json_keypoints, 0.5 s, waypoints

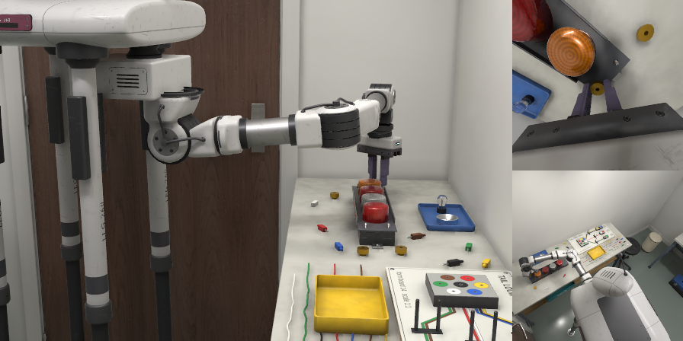R 631 413 917, 1 -1 -100, -89 45 -1, 23. Base. Camera 906 -1405 1389, -31 92 -24, 95 32 0
{"arm": {"points": [630.4, 413.6, 1037.2, 650.6, 403.0, 917.4, 612.0, 422.4, 917.0]}, "base": [0.0, 0.0, 0.000]}

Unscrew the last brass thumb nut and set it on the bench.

{"arm": {"points": [652.9, 430.9, 1057.6, 659.5, 420.6, 937.8, 648.0, 437.4, 937.5]}, "base": [-0.6, -0.2, 0.000]}
